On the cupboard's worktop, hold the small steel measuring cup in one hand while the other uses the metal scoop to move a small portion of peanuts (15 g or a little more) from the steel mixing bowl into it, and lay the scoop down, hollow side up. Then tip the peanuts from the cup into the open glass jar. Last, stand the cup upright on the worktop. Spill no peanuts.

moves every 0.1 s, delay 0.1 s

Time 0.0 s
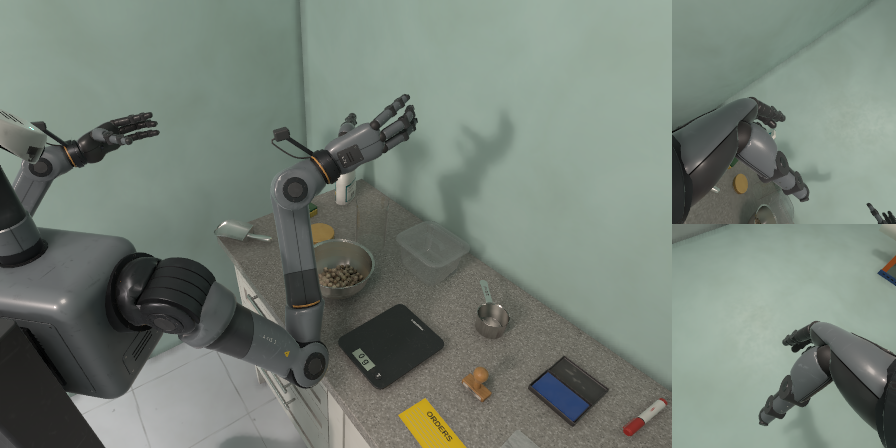C537 R524580436540483590582462457096t517487622i529606624m506607625r482607621e487681372 L387607477599487494494499400096t517513622i529394624m506393625r482393621e293677413

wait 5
L501499499499501499500
L502496498497502496500
L504492497494504492500e501499503
L506489496490506488500e501498504
L507486495487508485500e503499505
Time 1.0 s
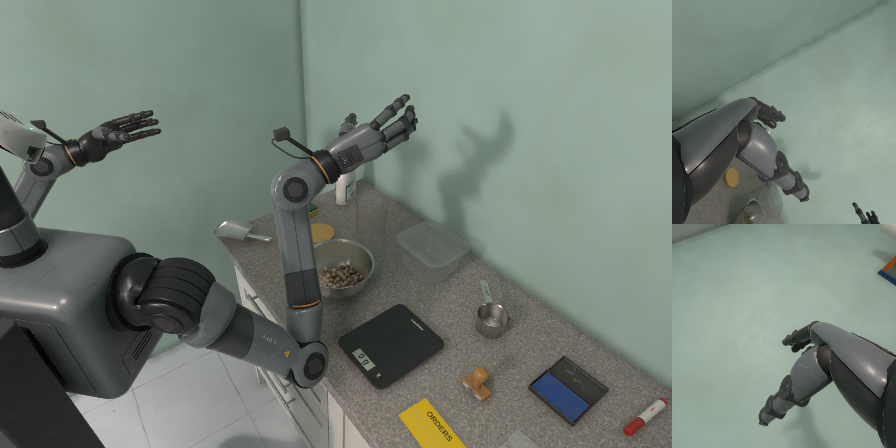C537 R524580436540483590582462457096t517487622i529606624m506607625r482607621e487681372 L388604476597478491489493401096t517513622i529394624m506393625r482393621e293677413

L508484495483510481500e505499507
L508482496479513478500e505499508
L507480498475515476500e507498509
L507481501472517474500e508498510
L507482503468519472500e508498511
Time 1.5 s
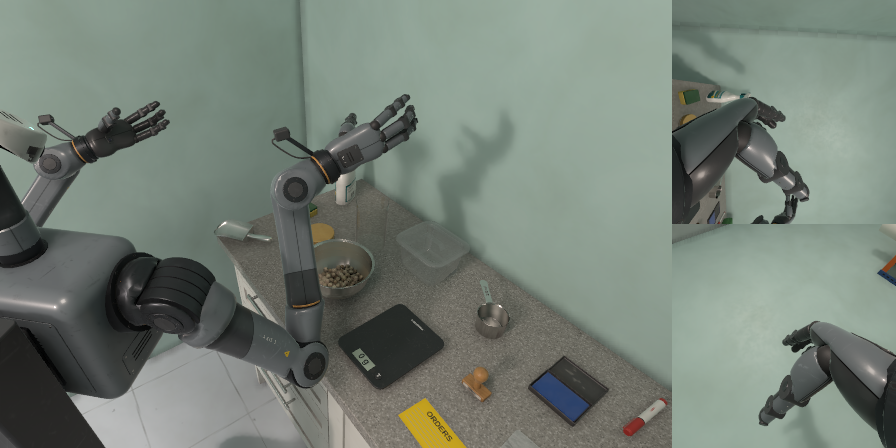C537 R524580436540483590582462457096t517487622i529606624m506607625r482607621e487681372 L392593474576437488458466416096t517513622i529394624m506393625r482393621e296677418

L507485508464520472500e508497511
L508489512461522471500e509496512
L510495516458524470500e510497512
L513502520455525471500e510496512
L516509523453525472500
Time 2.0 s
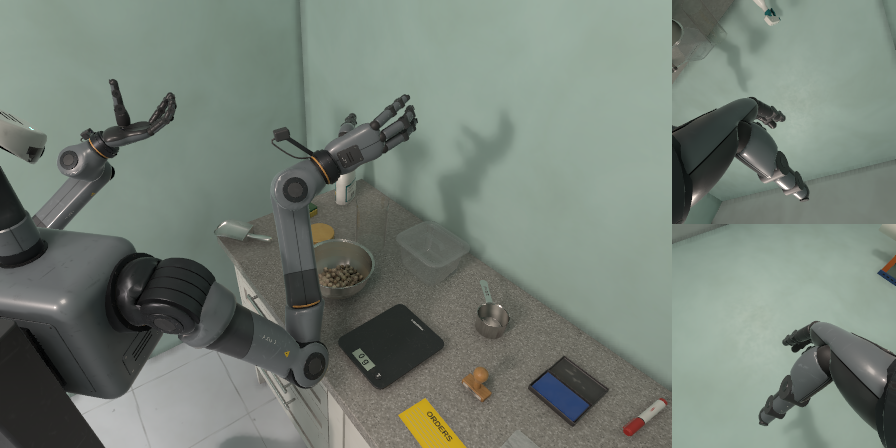C537 R524580436540483590582462457096t517487622i529606624m506607625r482607621e487681372 L396586483532409527411462475096t517513622i529394623m506393625r482393621e301675424

L520517525450524472500
L525525524449524472500e509492514
L529533522448522473500
L531539520448520475500e509491513
L533546517447518476500e509491513
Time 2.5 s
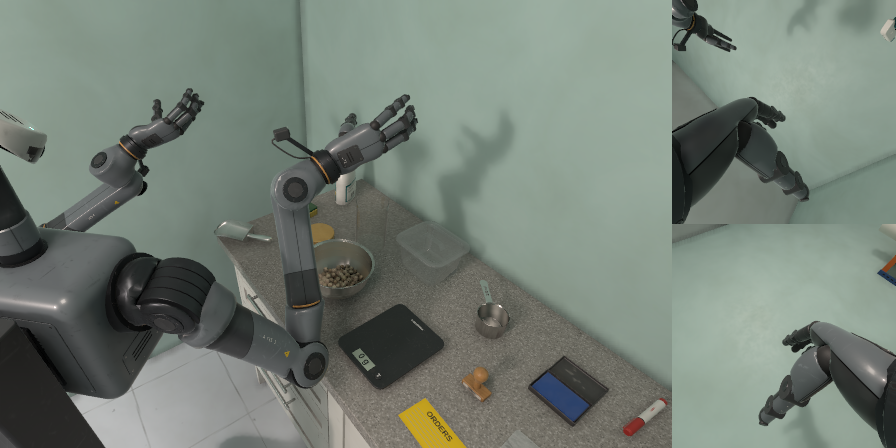C537 R524580436540483590582462457096t517487622i529606624m506607625r482607621e487681372 L408601498517456588406521529096t517513622i529394623m506393625r482393621e308672431

L533550511448514477500e508491512
L532552507450510478500e508490511
L530553503452507480500e508490511
L527553499454504483500e508491510
L523553497457500485500e508492509
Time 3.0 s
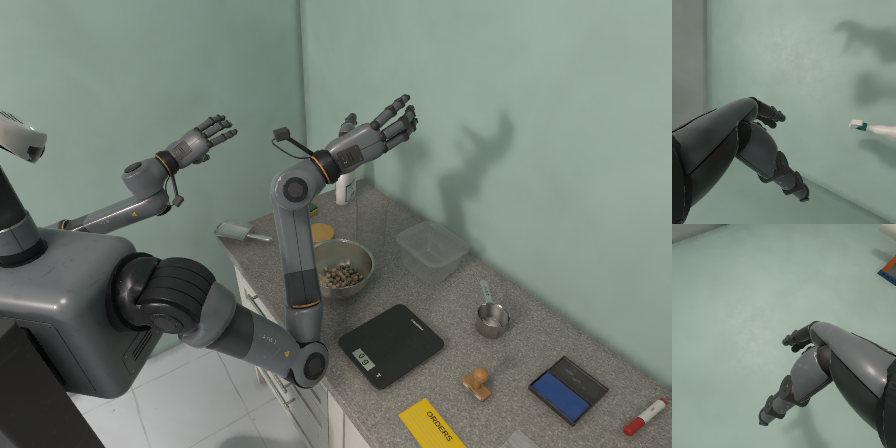C537 R524580436540483590582462457096t517487622i529606624m506607625r482607621e487681372 L426633503533535588432573496096t517513622i529394623m506393625r482393621e313668437

L519550495461497487500e507491509
L514546494466495489500e506492508
L510541493470493491500e506493507
L507538493474492493500e506494506
L504533494478492495500e505494505
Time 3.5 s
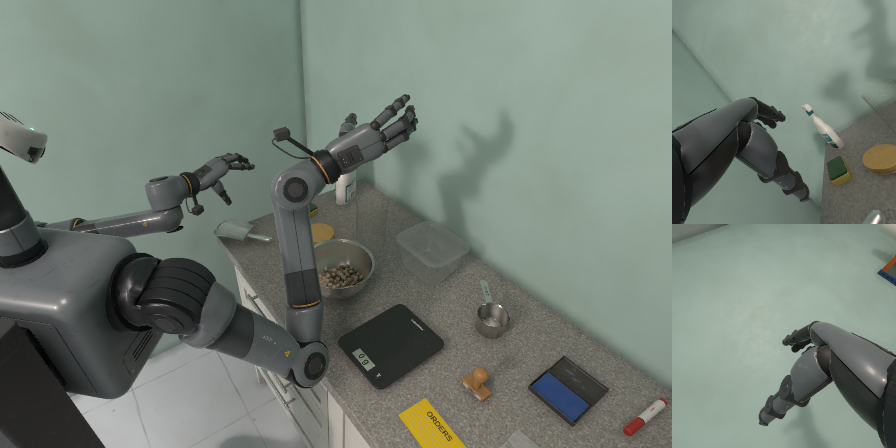C537 R524580436540483590582462457096t517487622i529606624m506607625r482607621e487681372 L434660499539575553453566442096t517513622i529394623m506393625r482393621e317664442

L503527495482492496500e504495504
L501521496486493497500e504496503
L500516496490495498500e502497502
L500510497494497499500e501497502
L500504499497499500500
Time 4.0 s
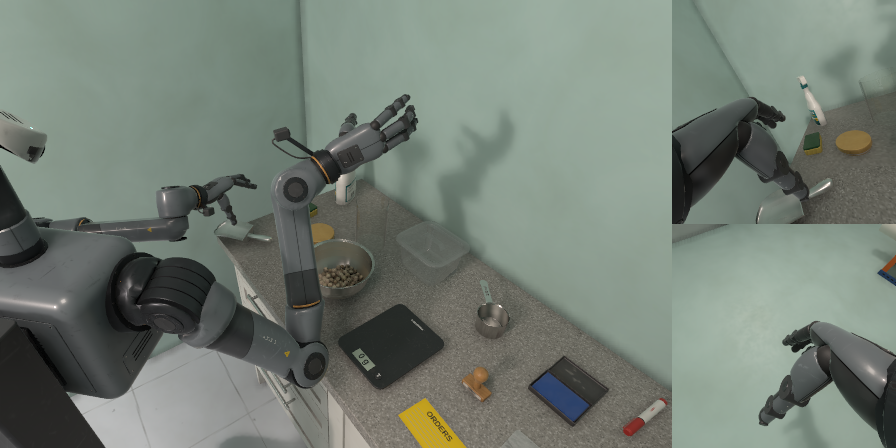C537 R524580436540483590582462457096t517487622i529606624m506607625r482607621e487681372 L435673496539585536466550420096t517513622i529394623m506393625r482393621e320662443

hold
hold
hold
R507504502499501502500 L500501500t500495501i499505501m500506500r501506500
R516510504498502503500 L501502501t500489502i499511501m500511500r501511500
R525517505497504505500 L501503501i499511501m500512500r501512500
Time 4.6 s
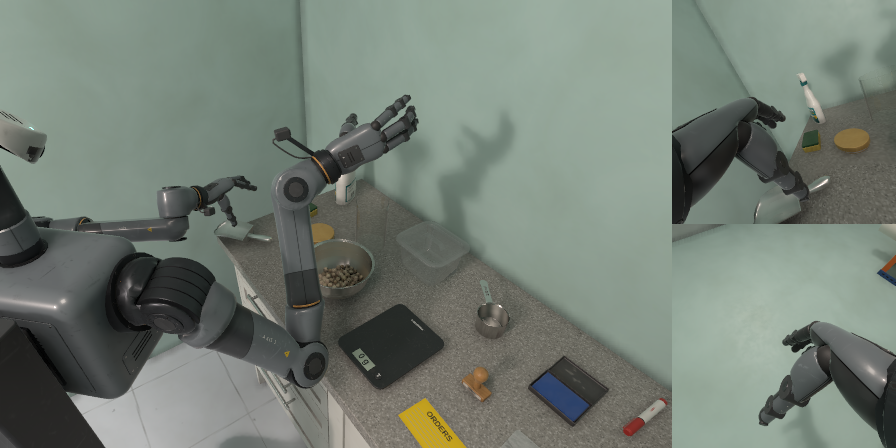C537 R526580436541484590582463456096t517487622i529606624m506607625r482607621e487681372 L435674496539585535467548419096t517512622i529395624m506394625r482395621e320661444

R531523506497505507500e497503497 L501503501t500488500i499512500m500512500r501512500
R532529503496506508500e495505493 L501503501t500489500i499512500m500512500r501512500
R530535497495506508500e491508491 L501503501t500490500i499511500m500512500r501512500
R524539491495507509500e487511488 L501503501t500488500i499511500m500512500r501512500
R520541487495507510500e485511486 L501503501t500498500i500500499m500503500r500506500
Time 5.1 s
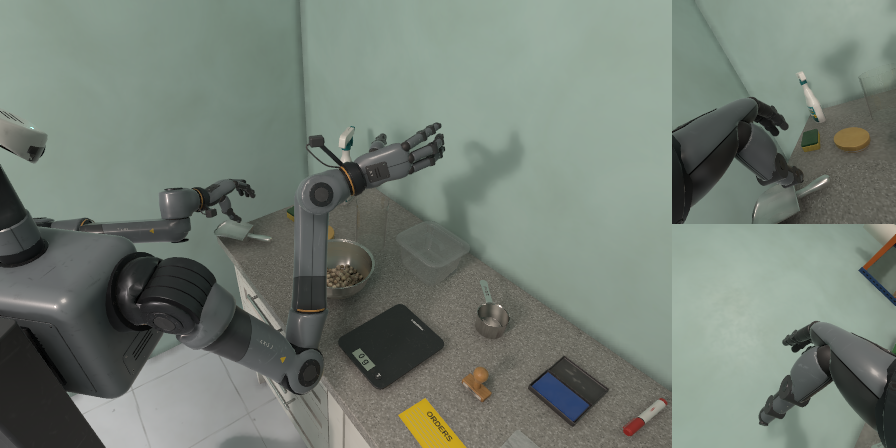C537 R542595438550496586582470451096t517487622i529606623m506607625r482607621e484684369 L436676497539585535467548419063t517494624i527415625m506414625r484415621e320662444

R518543484495507510500e484511485 L501504501t500491500i500504500m500501500r500504500
R516544483494507510500e483511485 L501505502t499500500m500502500r500502500
R515543484494508510500e485508487 L501505502t500497500i500505500m500505500r500503500
R517542484494508510500e487506489 L502504501i500501500m500502500
R521541487495507510500e491504493 L502505501t501486498i499507499m500503499
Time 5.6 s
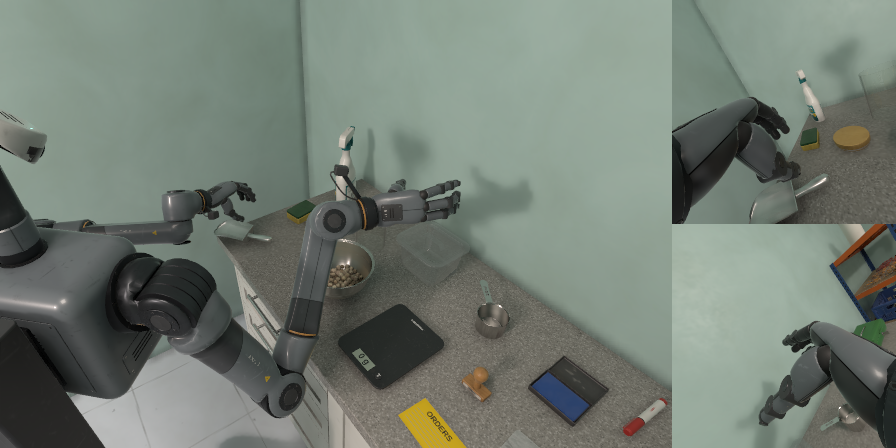C537 R552620429561515578579480443096t517487622i529606623m506607625r482607621e475690361 L436678498539585535467548419048t517486624i526422625m506421625r485423621e321663443

R525542491495507511500e495502498 L502505502t500498500i500501500m500502500
R527541493494508511500e499501501 L502505502t500495500i500503500m500503500
R527540493494508510500e501500502 L501504502t499504500i500498500m500500501
R527540492495507510500e502499503 L501504502t500502500i500499500
R527540492495507510500e503498505 L501503501m500499500
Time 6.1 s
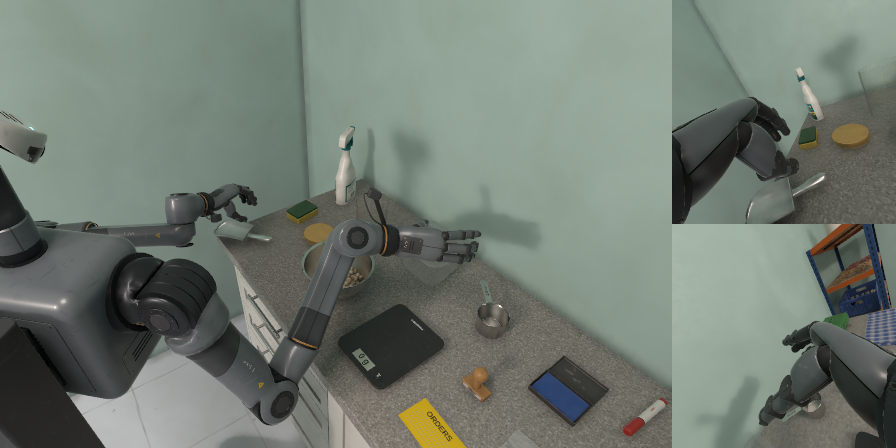C537 R566644423566536566574488433096t517487622i529606623m506607625r482607621e472691359 L437681498539585535467548419039t517480624i526426624m506425625r485424621e322664443

R527540492494507510500e505497506 L501503501
R528540492494508510500e507497507 L501503502
R528540492495508510500e509496509 L501503501
R527540493495507510500e510495510 L501503501
R525537493495506509500e510494509
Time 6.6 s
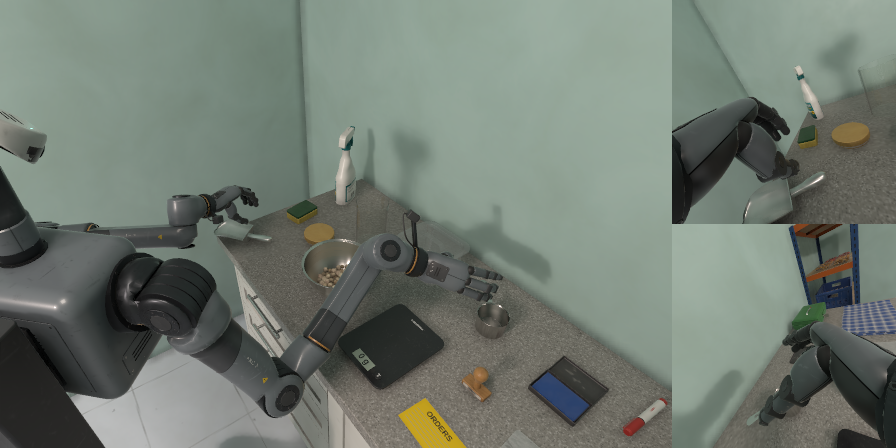C537 R581667419566554552565494424096t517487622i529606623m506607625r482607621e475690363 L438683499539585535467548419042t517482624i526424624m506424625r485424621e323664443

R521531494495506508500e511493509 L500501501
R516524495496505506500 L500502501
R511516497498503504500
R505508498 L500501500
hold
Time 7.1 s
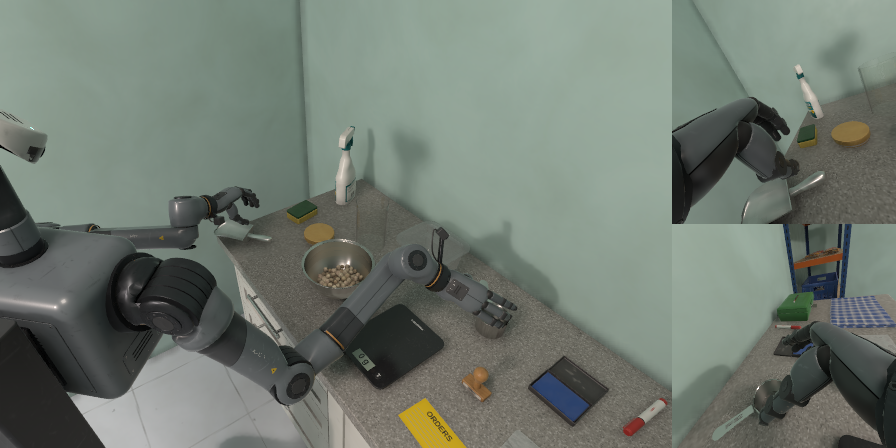C537 R592683415562567542559496419096t517487622i529606623m506607625r482607621e480687367 L438684500539585535467548419042t517482624i526424624m506424625r485424621e323665442

hold
hold
R500500500
R500505500e501505500 L500505500e500505500
R500513500e501513500 L500513500e500514500
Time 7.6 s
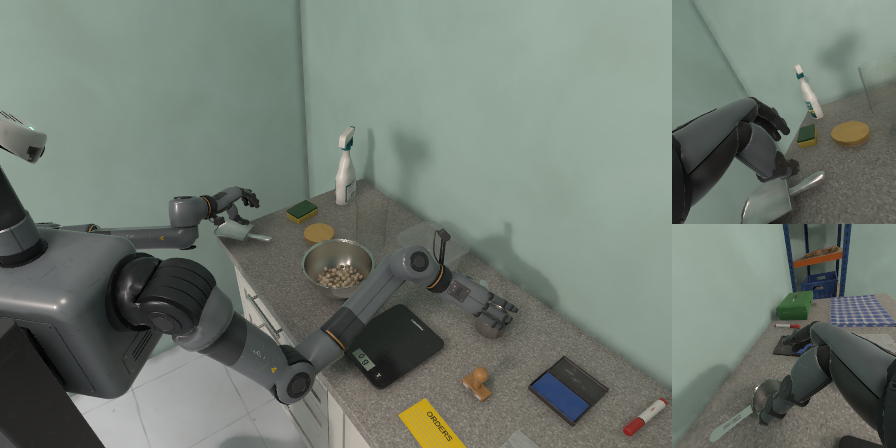C537 R592684415562567542558497419096t517487622i529606623m506607625r482607621e480687367 L438684500539585535467548419042t517482624i526424624m506424625r485424621e323665442

R500520500e500519501 L500521500e500520499
R500523500e499520501 L500523500e500522499
R500523500e499520500 L500523500e500522499
R499519500e501519500 L500519500e500519500
R499512500e502516501 L500512500e500515502
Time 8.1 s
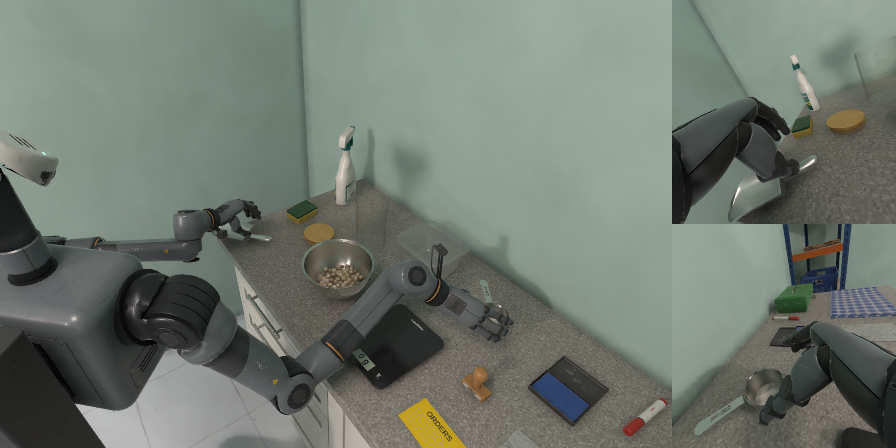C537 R592696415562567542558497419096t517487622i529606623m506607625r482607621e480696367 L438696500539585535467548419042t517482624i526424624m506424625r485424621e323675442

R500503500e502508501 Le500507502
hold
hold
hold
hold
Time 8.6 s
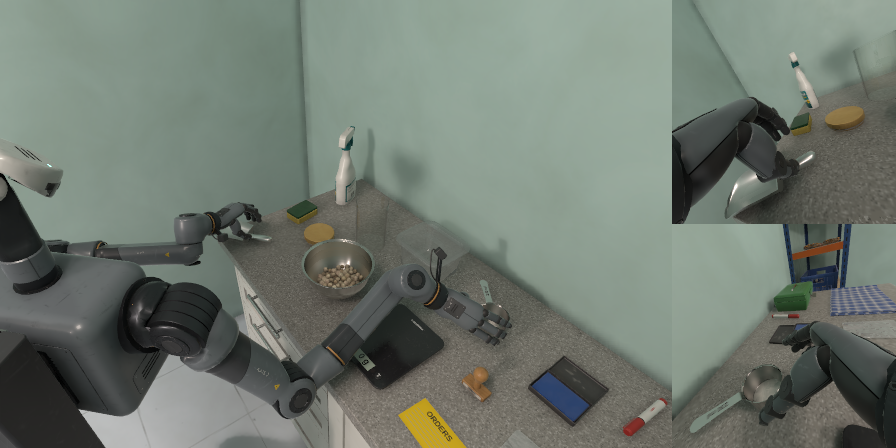C537 R592697415562567542558497419096t517487622i529606623m506607625r482607621e480700367 L438698500539585535467548419042t517482624i526424624m506424625r485424621e323678442

R504506505 L502509504
R508512510500499500500 L505518508
R511515512 L507522510
R512515510500499500500 L508522510
R511513509 L509520508e510504498
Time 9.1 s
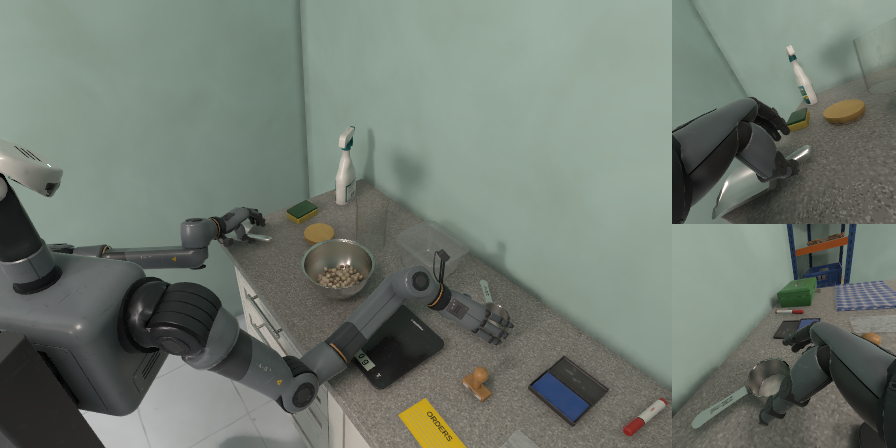C537 R596703419561567542559497419096t517487622i529606623m506607625r482607621e482699370 L440705503539585535467548419042t517482624i526424624m506424625r485424621e326681441

R510511507 L508517506e510503498
R508508505 L505512505e508503498
R505505503 L503509503e505502498
R503504502 L502506503
R502503502 L502505502
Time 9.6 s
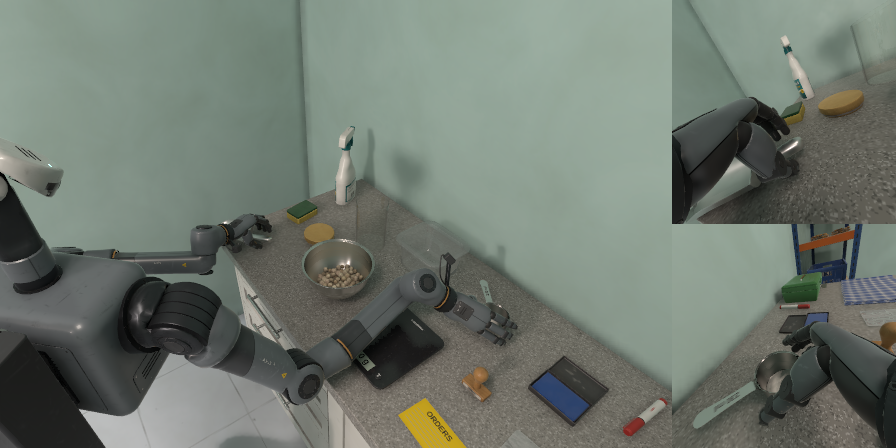C537 R601707423561567543560497420096t517487622i529606623m506607625r482607621e484697373 L444713506539585535467548419042t517482624i526424624m506424625r485424621e331682440

R501502501
hold
hold
L500501500
R500500500 L500503500
hold
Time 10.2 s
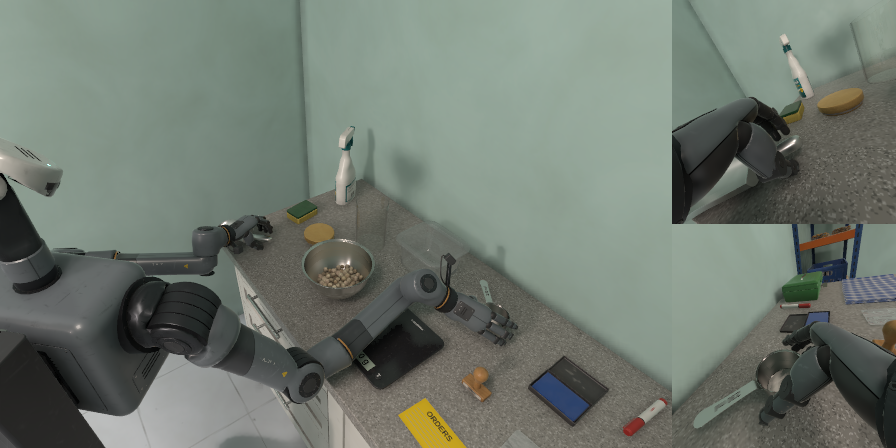C537 R601708423561567543560497420096t517487622i529606623m506607625r482607621e485697373 L444714507539585535467549419041t517482623i526424624m506424625r485424621e332683440

hold
L500502501t500502500
hold
Rt500502501i500498501m500497500r500497500 Lt500498500i500502500m500503500r500503500
Rt500504501i500496501m500495500r500495500 L500499501t500496500i500504500m500505500r500505500
Rm500495500 L500497501i500504500m500505500r500505500
Rt500504501i499495500m500495500r500495500 Lt500497500i500504500m500505500r500505500
Rt500508501i499494500m500495500r500495500 Lt500497500i500504500m500505500r500505500
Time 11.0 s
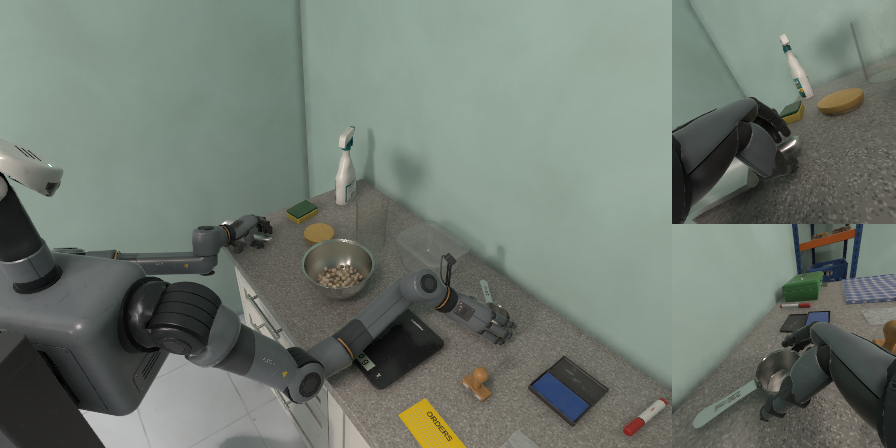C537 R601708423561567543560497420094t517491623i529602625m506602625r482602621e485697373 L444713507539585535467548419033t517478623i526428624m506428625r485429621e332683440

Ri499495500m500495500r500495500 Lt500497500i500504500m500505500r500505500
Ri499494500m500495500r500495500 Lt500497500i500504500m500505500r500505500
Rt500503500i499494500m500495500r500495500 Lt500497500i500504500m500505500r500505500
Rt500503500i499494500m500495500r500495500 Lt500497500i500504500m500505500r500505500
Rt500503500i499494500m500495500r500495500 Lt499496500i500504500m500505500r500505500
